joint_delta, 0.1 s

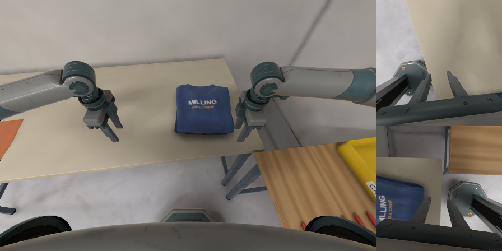R joints 80 47 -90 130 80 -89 -7, 457 -202 966, 0 0 -100, -100 0 0, 51. L joints 67 58 -73 130 79 -95 -20, 458 282 967, 0 0 -100, 100 0 0, 51. Torso joints 776. Base. Head 0 55. Camera 127 -1 1490, 57 0 -82, 0 -100 0

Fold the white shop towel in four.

R500499500500500499501500 L500501500500500501499500 B499524502
